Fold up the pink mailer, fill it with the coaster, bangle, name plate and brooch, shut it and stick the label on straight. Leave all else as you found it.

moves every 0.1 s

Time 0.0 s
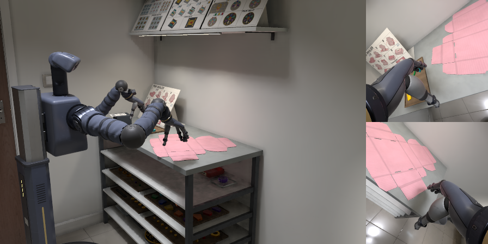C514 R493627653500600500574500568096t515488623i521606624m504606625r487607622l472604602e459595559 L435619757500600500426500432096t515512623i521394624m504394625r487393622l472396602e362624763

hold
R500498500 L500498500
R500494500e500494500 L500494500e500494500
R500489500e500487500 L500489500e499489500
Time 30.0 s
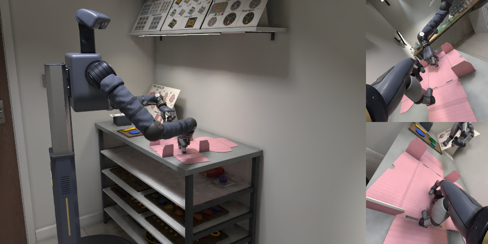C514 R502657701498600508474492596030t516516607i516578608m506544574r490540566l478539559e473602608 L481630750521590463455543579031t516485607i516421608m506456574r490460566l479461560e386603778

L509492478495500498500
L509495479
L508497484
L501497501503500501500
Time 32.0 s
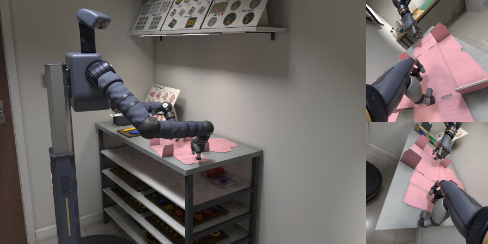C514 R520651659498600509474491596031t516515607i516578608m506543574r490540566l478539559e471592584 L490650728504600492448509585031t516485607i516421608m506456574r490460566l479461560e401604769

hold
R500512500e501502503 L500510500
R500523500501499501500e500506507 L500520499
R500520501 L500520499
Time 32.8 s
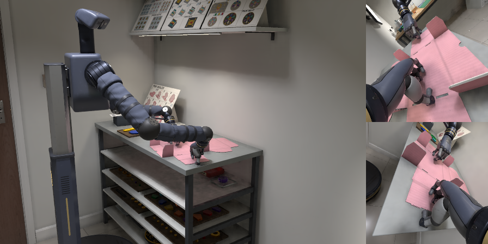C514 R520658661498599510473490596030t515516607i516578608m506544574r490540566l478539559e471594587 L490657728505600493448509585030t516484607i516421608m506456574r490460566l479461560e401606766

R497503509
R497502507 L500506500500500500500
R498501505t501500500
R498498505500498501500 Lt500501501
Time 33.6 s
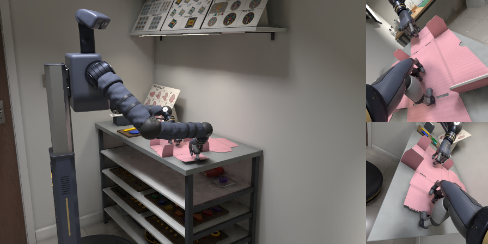C514 R519653663497600509470490595033t516513608i516578608m506543574r490540566l478539559e472593587 L491657728505600494448508585031t516484607i516421608m506456574r490460566l479461560e401606766

R499497505t501504498 Lt499501500
hold
hold
Rt499499500
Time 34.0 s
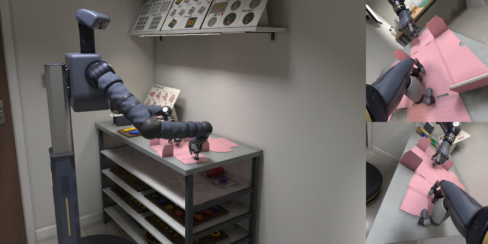C514 R518653664497600509470490595029t517517606i516578608m506543574r490540566l478539559e472593587 L491657728505600493448508585031t516484607i516421608m506456574r490460566l479461560e401606766

hold
Lt499501501
R502501500
hold
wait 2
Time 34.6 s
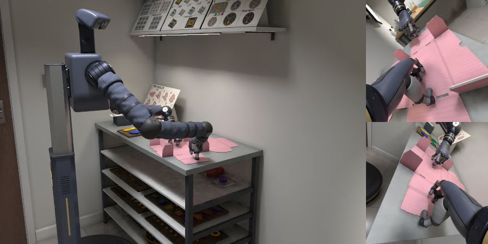C514 R518653664497600509470490595030t516516607i516578608m506544574r490540566l478539559e473593587 L491657728505600493448508585031t516484607i516421608m506456574r490460566l479461560e401606766

R504498494500501500500 L499497502
R506497489500502500500t499497504i499502504 L498487506t498504504i499498504
R505499488499502500500 L494480518498500499500
R503501490499502499500t499497504i499503505 L487479531498500499500t500503504i499497506
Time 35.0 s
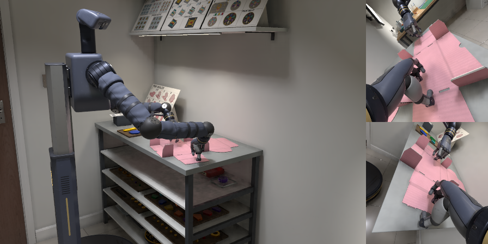C514 R521652660497600509473491596034t515513610i515581611m506543574r490540566l478539559e472592585 L489651733505600492448510585035t514488611i515419611m506456574r490460566l479461560e399605770

R501501494t500497503i500502503 L482485541498500499500t501502503
R500500499i500502502 L481490545498500499500
L481496546
Rt500502497i500498497 L481500546t500497496i500502496
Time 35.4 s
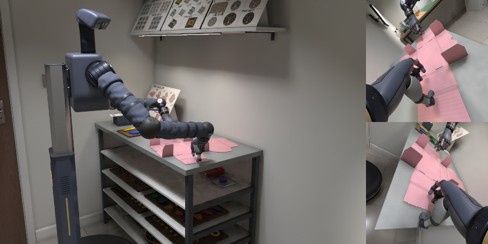C514 R521652659498600509473491596037t515511613i515583614m506544574r490540566l478539559e472592584 L480647753507599490448512585037t515489613i515418614m506456574r490460566l479461560e389601779

Rt500504498i500497499m500500499 L481503545501500501500t500496498i501503499l500500499
Rt501504495i501497495m500500499 L482506542t500497496i500502496
Rt500504500i500496500 L487511532501500502500t500497500i501503500
Rt500508499i501491498m500500497r500500498l501500498 L492513519502500502500t500491499i501509498m500500497r500500497l501500498
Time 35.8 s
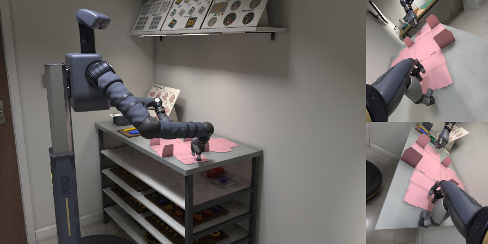C514 R521652659498600509473491596030t515516609i516578611m506544573r490540566l478539559e472592584 L473651769505600491448510585031t515485610i516422611m506456574r490460566l478461559e384598783

Rt500501499i500499499m500500501r500501500l501500500 L497508508t500499501i500501500m500500499r500500499l501500500
Rt501504498i501496498m500500499r500500499l501500499 L499503502t500495499i500505498m500500498r500500498l500500499
Rt501496498i500505498m500500502r500500501l500500501 Lt501492498i501507497m500500497r500500497l500500498
Rt500497499 Lt501490497i502510496
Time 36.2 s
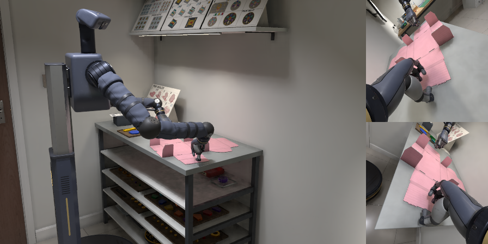C514 R521652659498600509473491596027t516518607i516576608m506543573r490540565l479539559e472592584 L472652770505600493448509585018t516476609i517430609m506456571r490460563l479461557e383598783

Rr500500501 Lt500506498i499494498m500500503r500500502l500500502
Lt500510499r500499503l500500502
Li499490500r500499503
R499500500 Lr500500502l500500501
